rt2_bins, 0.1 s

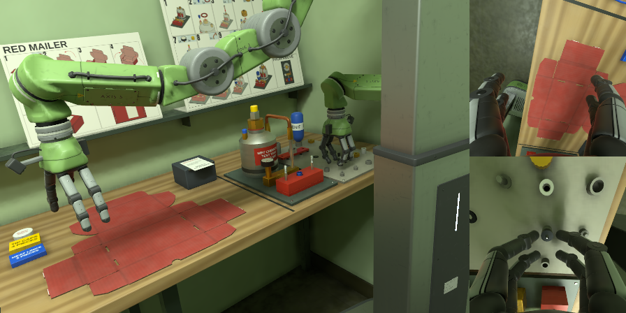R 285 -46 29, 0 1 -100, -96 -27 0, 25, tips 18 -20 147, 18 20 147, -18 20 147, -18 -20 147. L 72 763 179, 0 0 -100, 92 40 0, 126, tips 18 74 147, 18 -74 147, -18 -74 147, -18 74 147. Base. Camera -633 701 458, 88 -35 -31, -41 -91 -12

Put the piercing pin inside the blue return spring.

0 128 128 128 128 128 128 224 128 129 128 128 127 128 128 131 128 128 128 128 128 128 128 128 128 128 0 128 128 128 128 128 128 128 128 128 128 128 128 128 128 128
